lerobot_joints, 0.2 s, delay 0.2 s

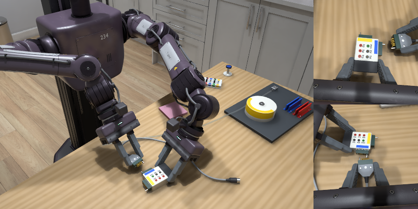R joints -49 135 58 117 -60 -13 156, 573 -178 39, 64 2 -77, 4 -100 0, 31. L joints 103 -15 -131 23 -32 70 74, 658 -134 24, -8 -57 -82, -99 14 0, 49. Torso joints 482. Camera 1027 -501 646, -59 54 -60, 67 74 0
{"right_j1.pos": -49.0, "right_j2.pos": 135.1, "right_j3.pos": 57.7, "right_j4.pos": 116.6, "right_j5.pos": -59.9, "right_j6.pos": -12.7, "right_j7.pos": 156.2, "right_grip.pos": 29, "left_j1.pos": 103.1, "left_j2.pos": -15.0, "left_j3.pos": -131.0, "left_j4.pos": 23.3, "left_j5.pos": -31.8, "left_j6.pos": 69.7, "left_j7.pos": 74.1, "left_grip.pos": 45, "t1.pos": 482.3}

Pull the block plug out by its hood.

{"right_j1.pos": -46.5, "right_j2.pos": 120.8, "right_j3.pos": 53.7, "right_j4.pos": 111.9, "right_j5.pos": -47.7, "right_j6.pos": 2.8, "right_j7.pos": 118.3, "right_grip.pos": 0, "left_j1.pos": 103.1, "left_j2.pos": -15.0, "left_j3.pos": -131.1, "left_j4.pos": 23.2, "left_j5.pos": -31.7, "left_j6.pos": 69.8, "left_j7.pos": 74.1, "left_grip.pos": 36, "t1.pos": 482.3}
